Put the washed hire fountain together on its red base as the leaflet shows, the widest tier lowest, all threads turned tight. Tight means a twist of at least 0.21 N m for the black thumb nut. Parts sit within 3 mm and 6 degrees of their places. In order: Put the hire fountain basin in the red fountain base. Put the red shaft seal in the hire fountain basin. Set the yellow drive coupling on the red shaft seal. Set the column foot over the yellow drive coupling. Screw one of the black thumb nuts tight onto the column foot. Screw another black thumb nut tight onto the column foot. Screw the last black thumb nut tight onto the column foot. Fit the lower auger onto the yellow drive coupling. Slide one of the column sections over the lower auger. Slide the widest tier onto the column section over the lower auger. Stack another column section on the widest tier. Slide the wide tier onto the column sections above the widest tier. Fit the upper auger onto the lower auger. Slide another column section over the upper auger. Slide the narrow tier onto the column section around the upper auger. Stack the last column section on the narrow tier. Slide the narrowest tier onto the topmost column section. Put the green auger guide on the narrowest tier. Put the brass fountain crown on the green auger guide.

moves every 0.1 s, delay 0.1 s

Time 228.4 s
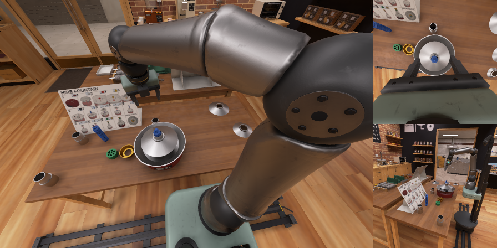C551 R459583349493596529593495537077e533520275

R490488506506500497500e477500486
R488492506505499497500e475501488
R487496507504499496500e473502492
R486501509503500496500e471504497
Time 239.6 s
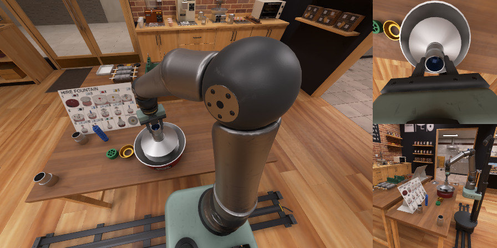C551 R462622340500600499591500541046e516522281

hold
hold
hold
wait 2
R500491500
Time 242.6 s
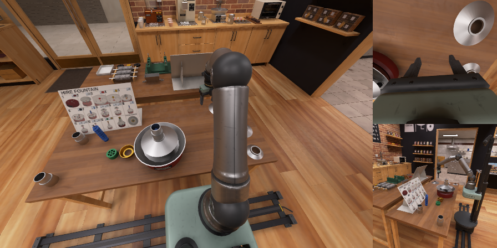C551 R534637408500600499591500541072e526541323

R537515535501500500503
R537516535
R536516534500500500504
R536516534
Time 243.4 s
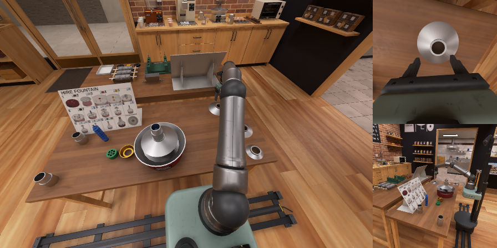C551 R564652435500600499591500541077e543574348

R503532503
R500524500
R500516500
R500507500
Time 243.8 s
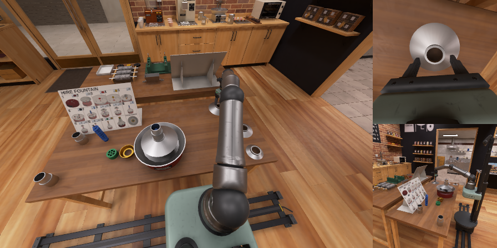C551 R565665436501600500591500541077e545583351

hold
R500500500
hold
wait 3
R499506500500500500497
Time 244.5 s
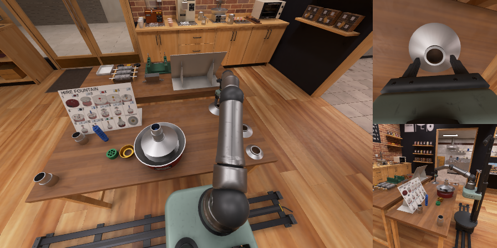C551 R565666437501600500591499541077e545583352

R499513500
R500515500
R500511500
R500506500
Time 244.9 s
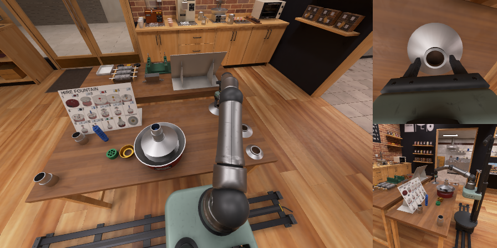C551 R565670436501600500591500541074e545585352

hold
hold
R500500500500500501460
R500500500500500501460
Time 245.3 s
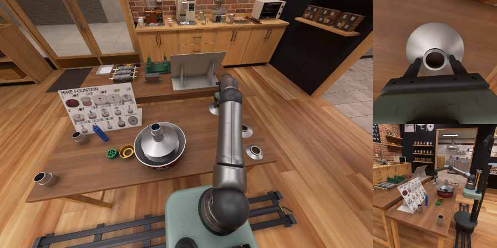C551 R565672437501600500591500541074e545586353

R500500500500500500460
R500500500500500500490
R500500500500500500490
R500500500500500500490
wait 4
R501491500
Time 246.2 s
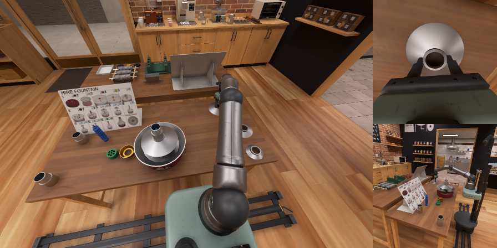C551 R565672437500600500591500541061e545586353

R500482499
R496474496
R490472491
R480471483500499500500
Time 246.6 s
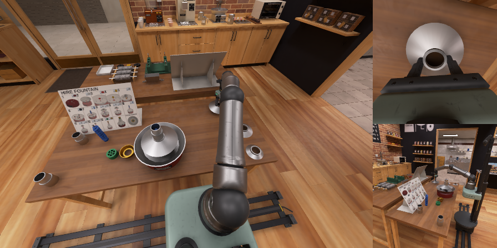C551 R564665436500600500591500541061e544582351

R472472474
R467472469500499500500
R466471468499499500500
R465471468499499500500
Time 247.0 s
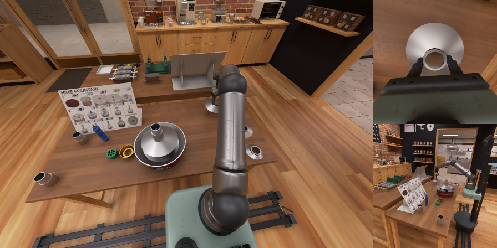C551 R553653426500600501591500542061e537562342

R466472468500498500500
R466471468
R466471468499499500500
R465472469499499500500
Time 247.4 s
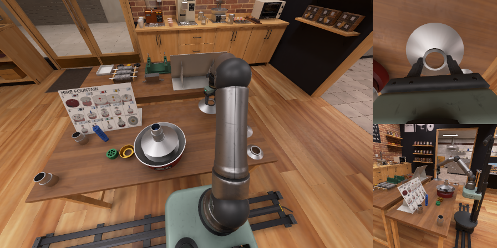C551 R538641411500600501590500544061e530546329

R465472469
R465471468500498500500
R466471468
R466471468499499500500
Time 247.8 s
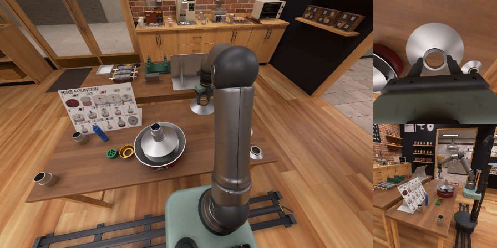C551 R523629397500600501589500546061e524534314

R466472468499499500500
R466472468
R465472468500499500500
R465474468500498500500
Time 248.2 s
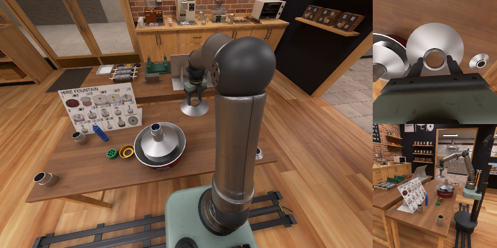C551 R508616383501600500588499547061e522527299

R464477467
R463480465499499501500
R462484464499499501500
R461488464500498500500
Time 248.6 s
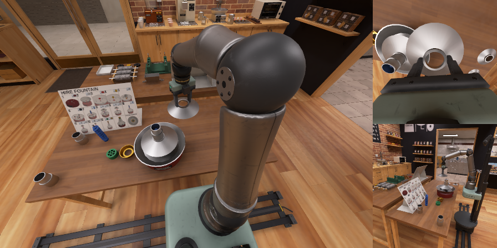C551 R492606368500600500587500549061e522523286

R461490464
R461493464
R462495465499499500500
R466496469
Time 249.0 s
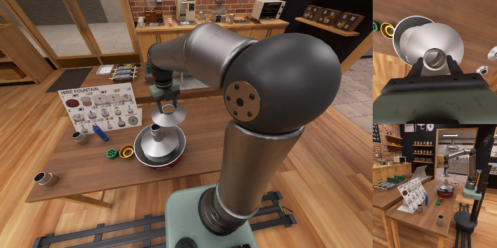C551 R475602352500600500586499550061e522521278

R473498474500499501500
R482504482500499501500
R489511490
R495514496
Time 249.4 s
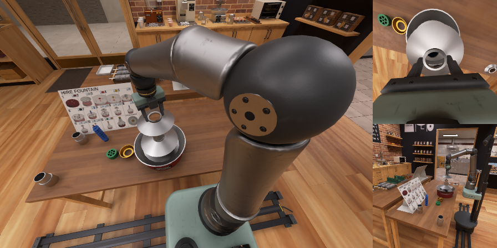C551 R463602341500600500586500552061e521521275

R499513499500499500500
R500507500
hold
hold
